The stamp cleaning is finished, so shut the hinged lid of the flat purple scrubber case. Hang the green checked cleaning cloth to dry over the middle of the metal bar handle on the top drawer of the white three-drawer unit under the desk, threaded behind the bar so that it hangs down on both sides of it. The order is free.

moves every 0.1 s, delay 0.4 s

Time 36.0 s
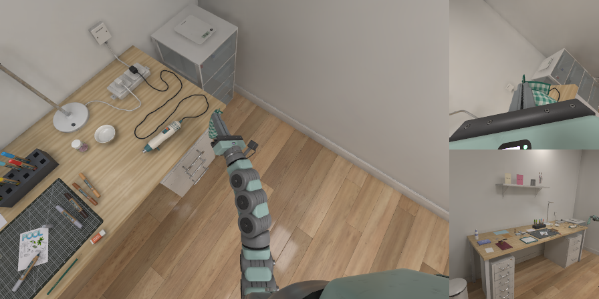C569 R494658342461503592575560529002e527671221

R500523500e502522500
R500527500e505523499
R500525500e503522499
R500521500e500521500
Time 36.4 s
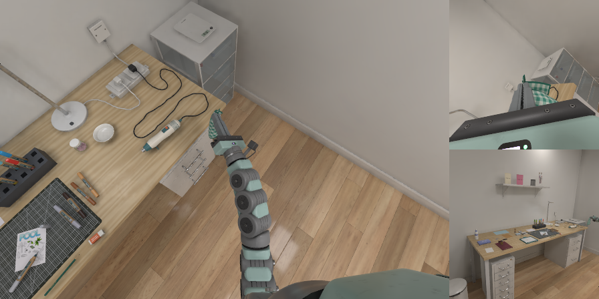C569 R494658342462503592575560529002e527671221

R500519500e500520500
R500520500e501520500
R500519500e501520500
R500520500e500521500
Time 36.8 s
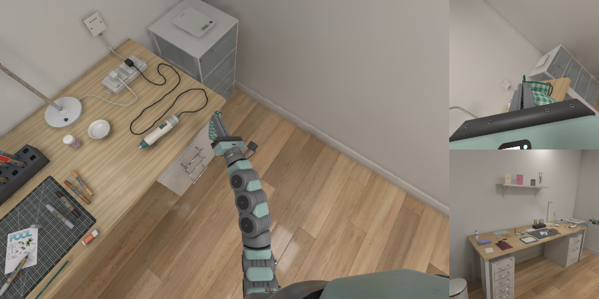C569 R494660342461503592575560529002e529672220

R500521500e500521500
R500520500e501520500
R500518500e500519500
R500519500e500520500
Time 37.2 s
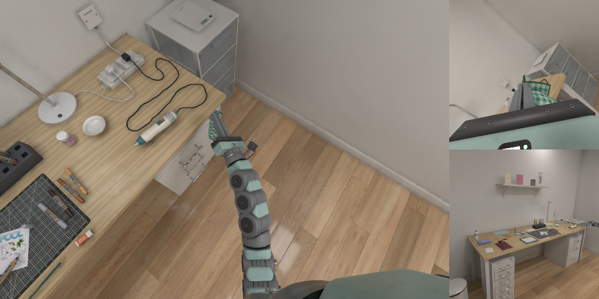C569 R494660342461503592575560529002e529672220

R500520500e501521500
R500522500e501521500
R500521500e500520500
R500518500e500519500
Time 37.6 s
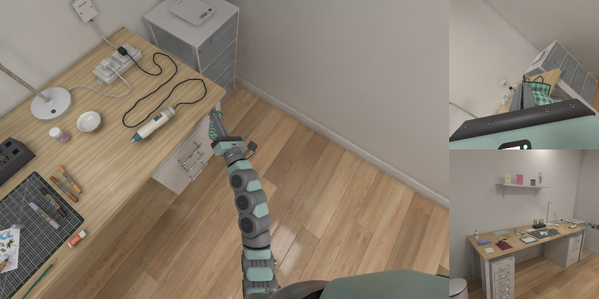C569 R494660342461503592575560529002e528672220

R500518500e500520500
R500521500e501521500
R500520500e500521500
R500516500e497520501
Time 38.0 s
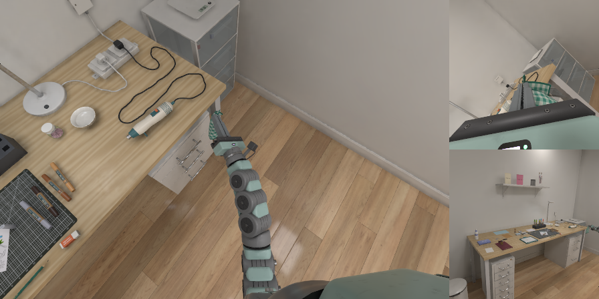C569 R494660342461503592575560529002e529672220

R500511500e496515501
Re498508501
hold
hold
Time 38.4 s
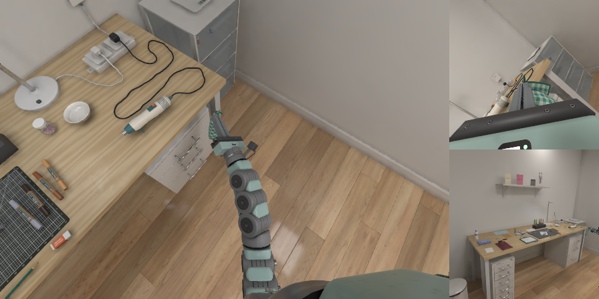C569 R494659342461503592575560529002e528672220

hold
hold
R491509496501501501500
R482518491502501503500
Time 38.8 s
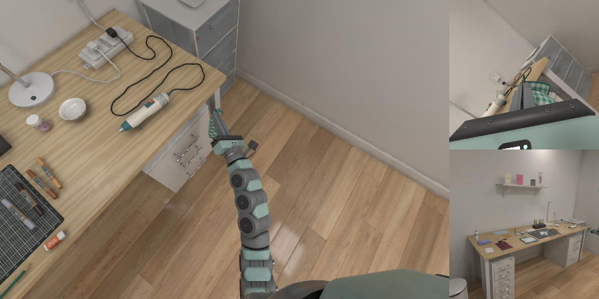C569 R494657342462503592575560529002e527671221

R474524486503502504500
R470527485503503504500
R466530484503503504500
R465529484503503505500
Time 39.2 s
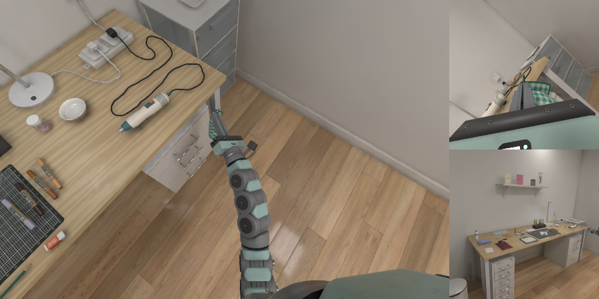C569 R493659341462503592574560529002e526672220

R465528489504504506500
R464522496505504508500
R464515505505504509500
R467510511505504509500
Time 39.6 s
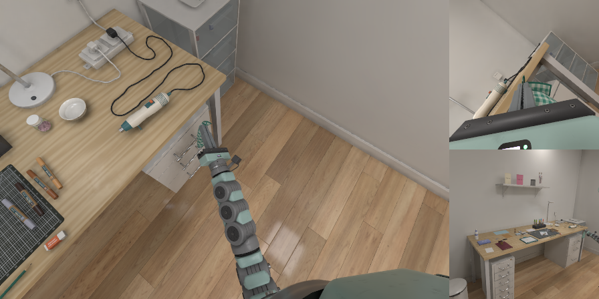C569 R480670335465496593571563530002e525676214

R471511512505503508500
R477514511504502507500
R485518509502501505500
R491518506501501503500
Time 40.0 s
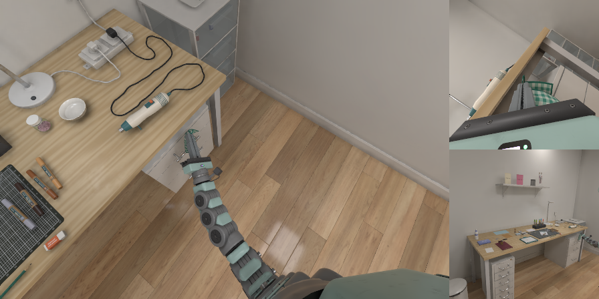C569 R465680333470486594566569531002e520682219

R496516502500500501500
R499510501
R501507500
hold
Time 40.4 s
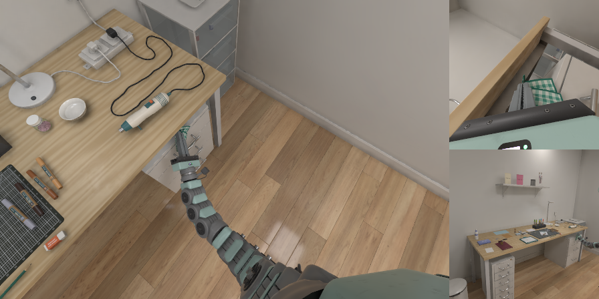C569 R455685337475476594559573534002e510685230

hold
hold
hold
R499507499
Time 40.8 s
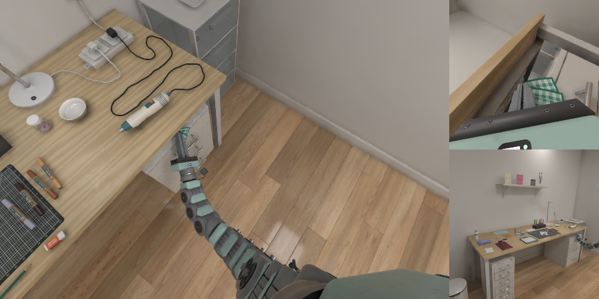C569 R454690338475476594558574534002e508686232

R498513497500499499500
R497517496499499498500
R497520495498498497500
R497520494495497493500
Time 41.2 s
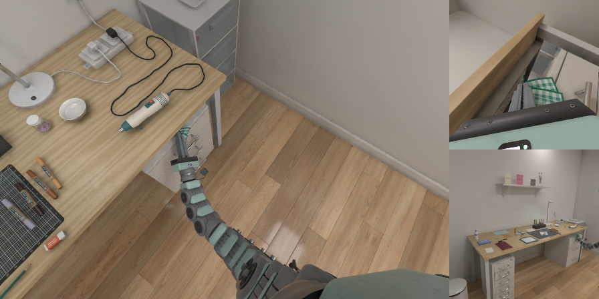C569 R454690338475476594558574534002e508686232

R497517493493496489500
R498516493491495488500
R498516493489494488500
R498513496487493491500
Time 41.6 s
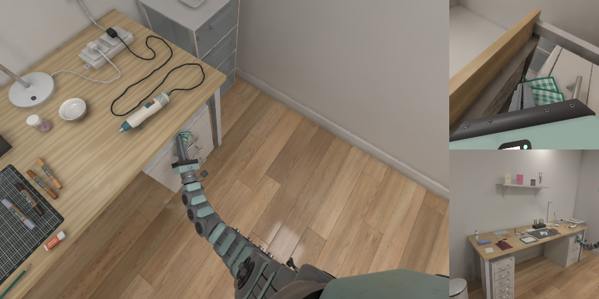C569 R453698336473478594560572534002e508687233

R499513497486493495500
R501514497485494498500
R501512499485495499500
R501511500486496503500
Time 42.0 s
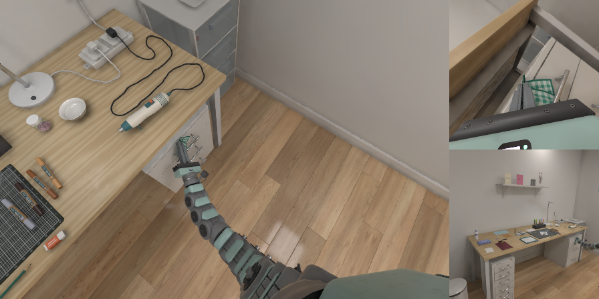C569 R452705334465496594570566529002e513686227

R501512500487498506500
R502510500490499506500
R501506500493500505500
R501502501496500503500
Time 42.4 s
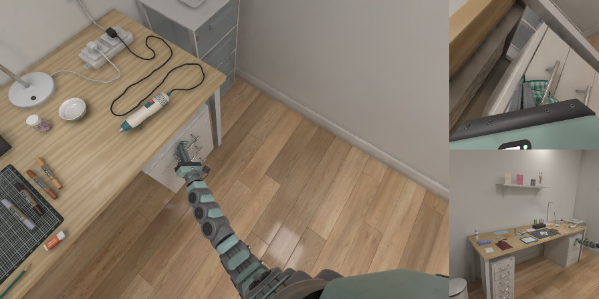C569 R452710332458517589571567520002e512683222

hold
R500500500
hold
hold
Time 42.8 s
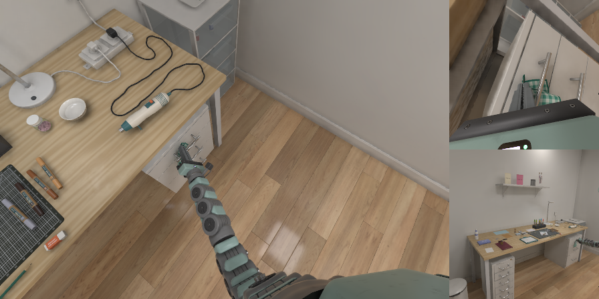C569 R453715332455527585565575511002e509681221

hold
hold
hold
R505500500497502503500
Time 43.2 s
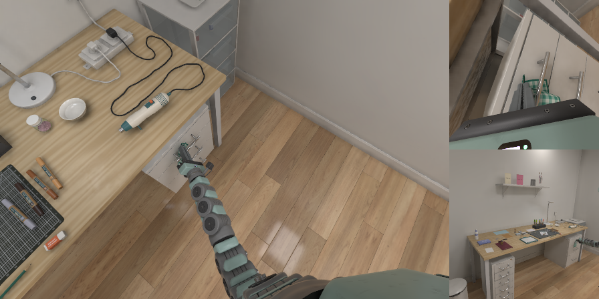C569 R453715332454527585564576510002e509681221

R510501500493503506500
R514501499491504509500
R515502499489505512500
R516504499489506513500
R515507499489506513500
R514510498488506512500e485492500
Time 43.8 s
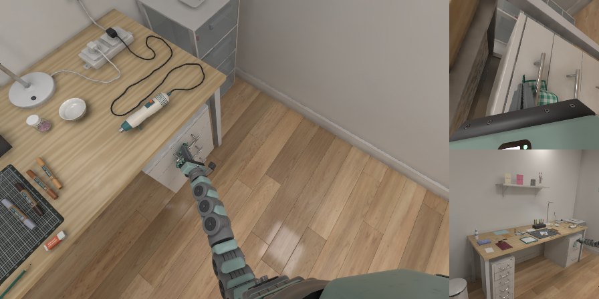C569 R456715332456530584560580503002e507680219

R512512497488506512500e484492502
R508514498489506513500e488495504
R507516499490507513500
R504519499490507514500
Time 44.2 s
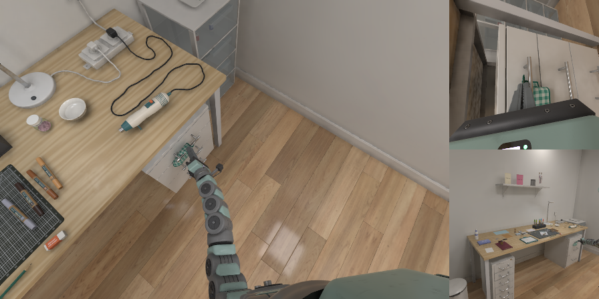C569 R462717332457536583543589484002e502677217

R501521500490507514500
R500521500491507513500
R500518501492506512500
R500515500494505510500
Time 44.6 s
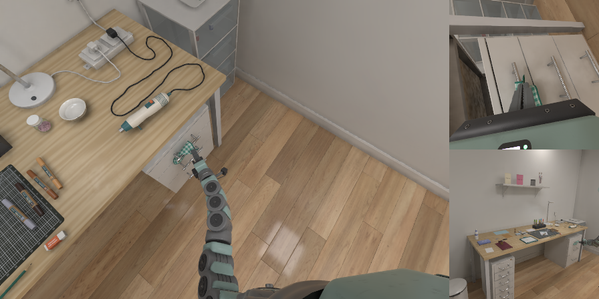C569 R466724331458540581523591467002e497676218

R499511500496504507500
R499506500497502503500
R500502500
R501500500500500500500
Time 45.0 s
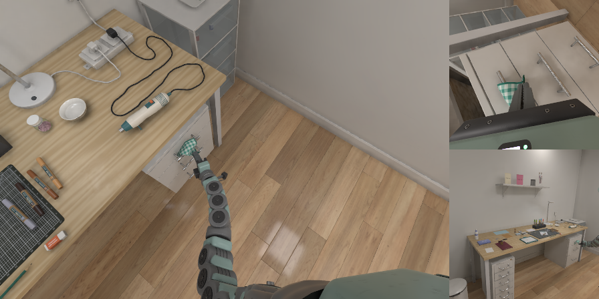C569 R466732331457542580502589454002e496677221

hold
hold
hold
hold
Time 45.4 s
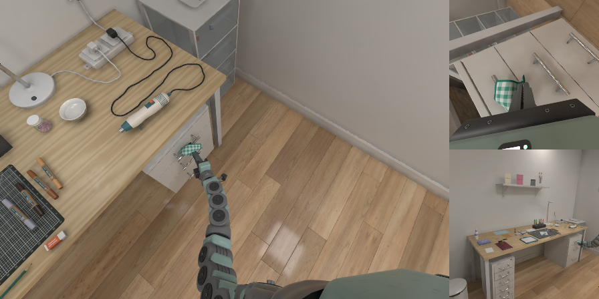C569 R466735331458543580497587451002e496678222

hold
R502494498502498497500
R504487496505496493500
R506482494507494490500
R506480494508493488500
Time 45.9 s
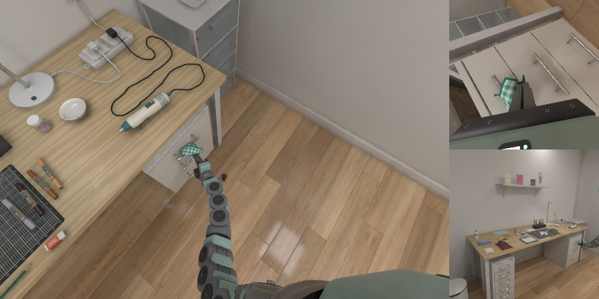C569 R466734331458543580497588452002e496678222

R505479496510494487500
R502481498512494488500
R499482499513495489500
R499483500513495489500
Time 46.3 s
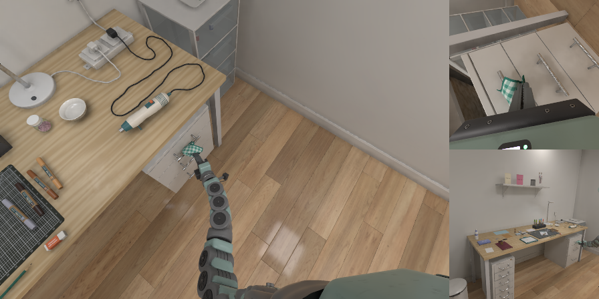C569 R467730329457542580508590457002e497677219

R498483500513495488500
R499483501513495488500
R497484501513494489500e525507500
R495484502514495489500e527507503
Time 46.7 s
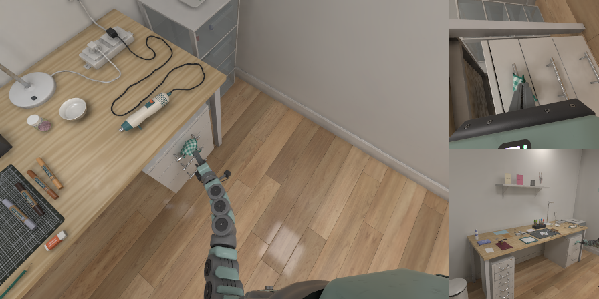C569 R469721328457537582528592473002e502677215

R494485503513497491500e520505504
R495490502510500492500e498501499
R494491503510502492500e468496493
R492488505513502492500e450491495
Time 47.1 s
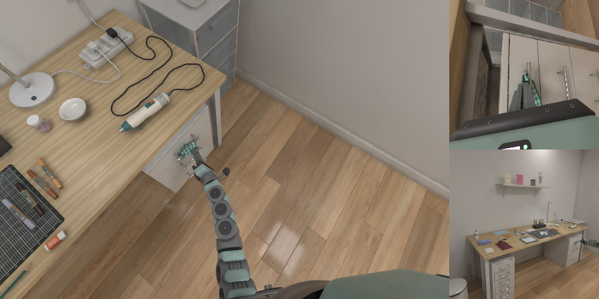C569 R468714329455528585545589494002e511680213

R489484508516501491500e450489502
R489485509516501490500e460491508
R489486508516501491500
R488487507515501494500
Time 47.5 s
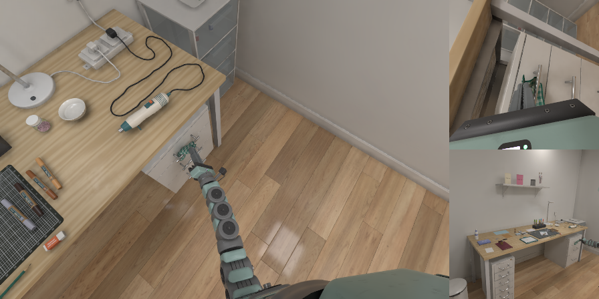C569 R465710329457520588556582509002e510680212

R487487507514502498500
R486489507511503505500
R487490506509504509500
R489493505507502509500
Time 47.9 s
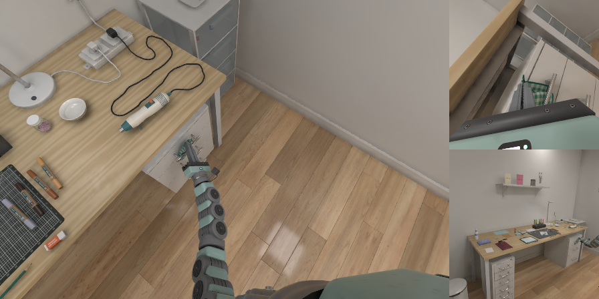C569 R461703333462504592567570524002e491676215

R493495503505501507500
hold
R498500499
hold
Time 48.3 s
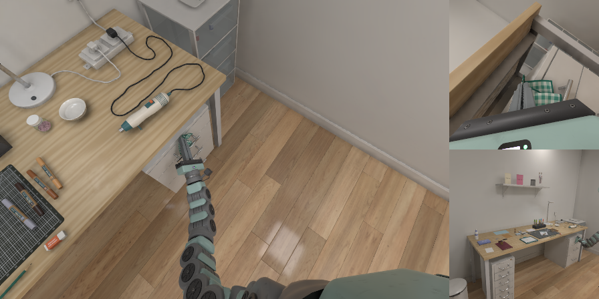C569 R456698336469487594566569531002e482675222

hold
hold
hold
hold
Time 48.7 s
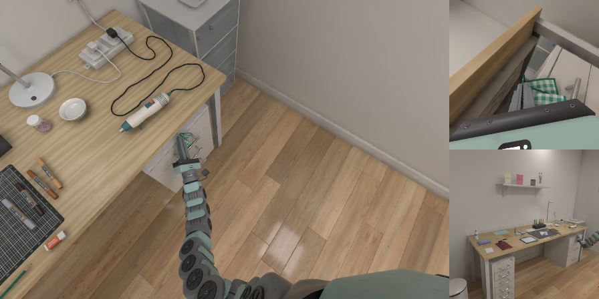C569 R454697337471481594562571533002e482676225

hold
R498506498501496498500
R498511497500492497500
R499515497498491494500
R498516497496492491500
R499516496493494489500
R500515497491496489500
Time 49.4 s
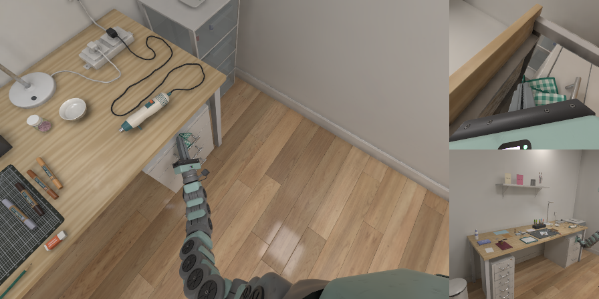C569 R453698336469481593562570535002e483677225

R503514499487498492500
R504514501484500497500
R506513502485501499500
R505513501486501500500e522504497
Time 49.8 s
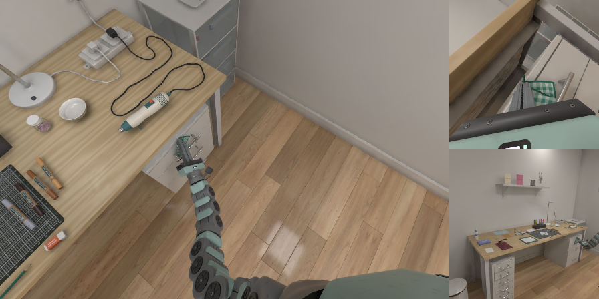C569 R453704335456491589565565539002e490679224

R504512501488501500500
R504505502492502500500
R502500503
hold
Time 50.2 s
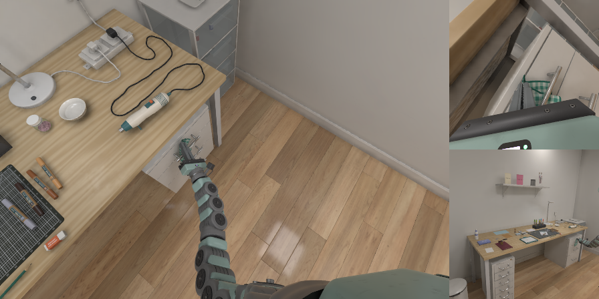C569 R454710335453512588569567528002e495678221

R499500500499500500500
hold
R500500500
hold
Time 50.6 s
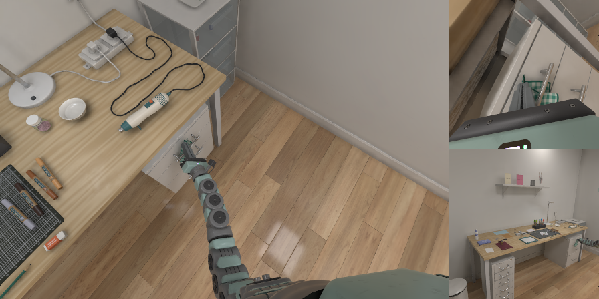C569 R456713336454522586569570519002e503680221

hold
hold
hold
hold
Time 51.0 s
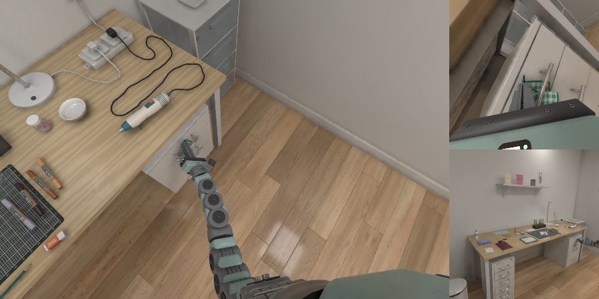C569 R456713336454523586569570518002e504680221

hold
hold
R503502498496501503500
R506502496493503506500
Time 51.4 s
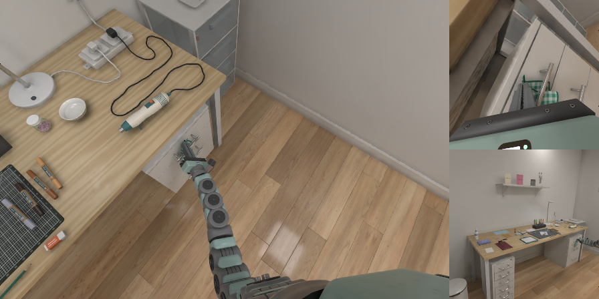C569 R456713336454523586569570518002e504680221

R510502495490504509500
R510504494487505511500
R512507495486505512500
R512510494486505512500
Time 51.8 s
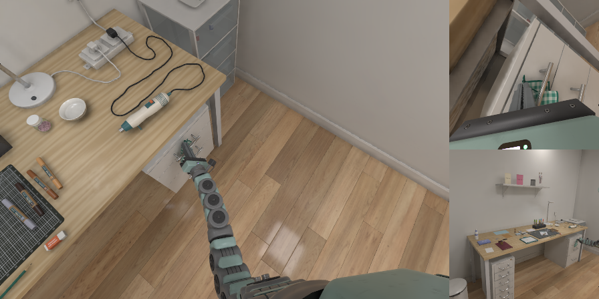C569 R456713336454524585568572516002e505680221

R511510495487506512500
R508511495488507513500
R508513494488507513500
R507513495489506513500
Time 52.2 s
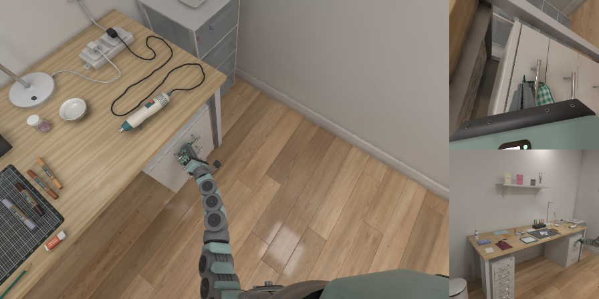C569 R460715333456532584557582498002e496675218

R504513497490507513500
R502513499491507513500
R500510499493505510500
R500508499495503507500
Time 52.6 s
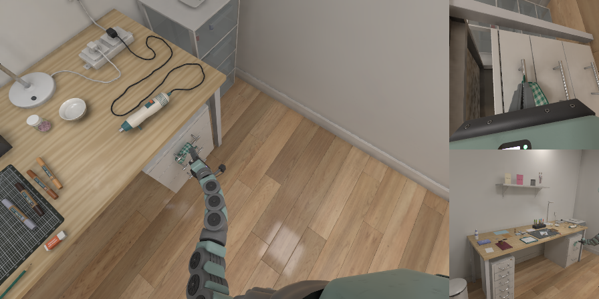C569 R464720331457539581539589477002e490671219

R500505499497502504500
R500502500
hold
hold
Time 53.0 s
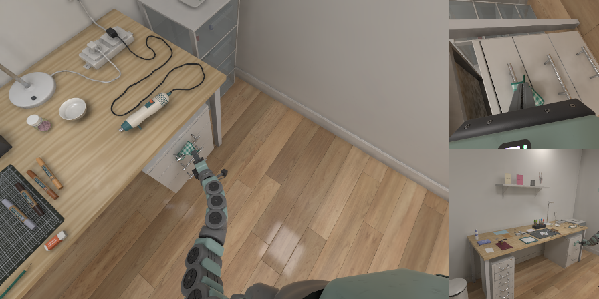C569 R466725330457542580520591463002e488671221

hold
hold
hold
R500502500499501502500
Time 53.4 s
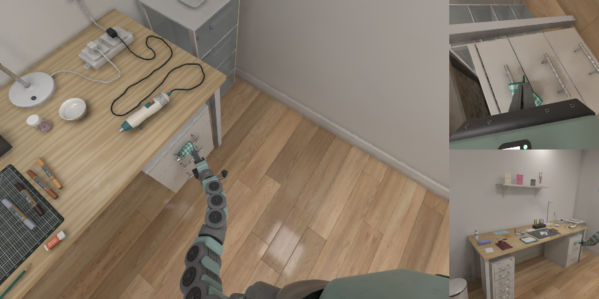C569 R466726330457543580516590460002e487671222

R500504501499501503500
R500506501498502503500
R501505502498502503500
R501504502498502503500
R501504501499501503500
hold
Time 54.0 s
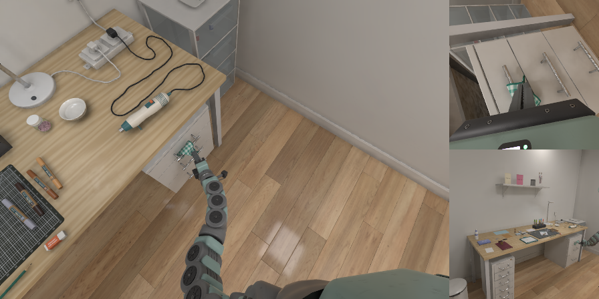C569 R466728330457542580513590459002e488671222

R501501500
hold
hold
hold
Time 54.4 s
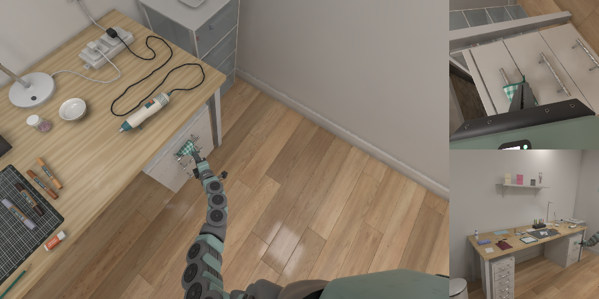C569 R466729331457542580508590457002e488672223

R499500500499500500524
hold
R500500500
hold
hold
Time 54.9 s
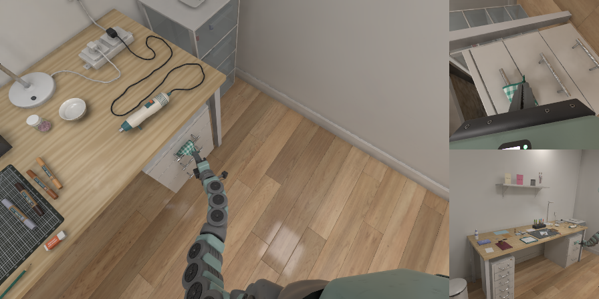C569 R466730331457542580508590457002e488673223

hold
hold
hold
R500499499
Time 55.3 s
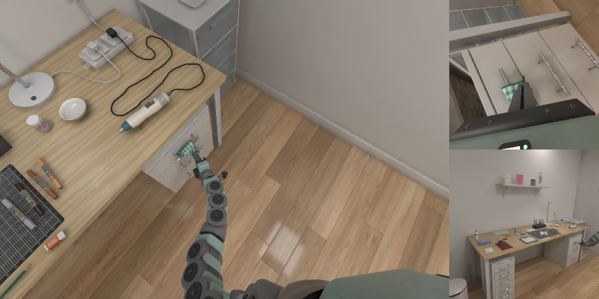C569 R466730331457543580509590456008e488672224

R503497495
R506494489500500500529
R509492482
R511490477
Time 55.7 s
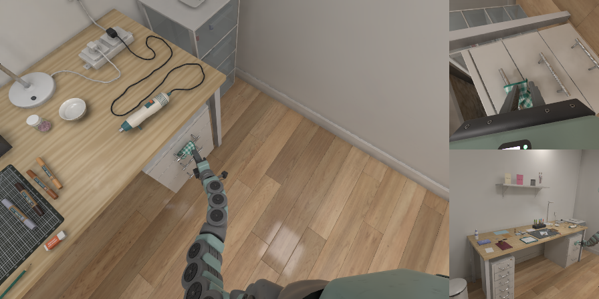C569 R466730331457543580508590456026e488672224

R513488468e495489473
R516486463e496488469
R516487461e499490467
R515488465501500500500e499491470
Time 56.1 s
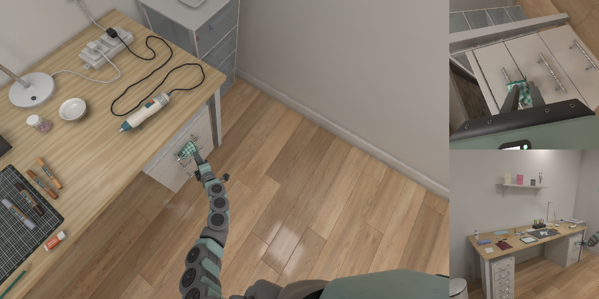C569 R468727326457543580509590456029e487671219

R512490472
R507493480
R504496490
hold
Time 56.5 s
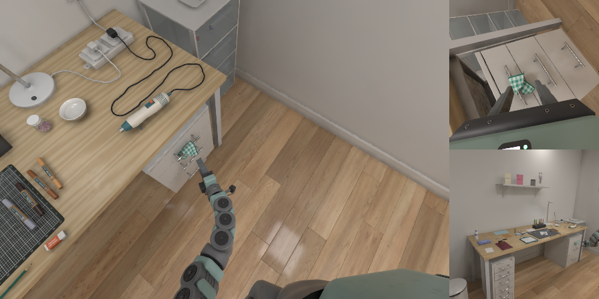C569 R475722311457543579509589456055e486666207

hold
hold
hold
hold
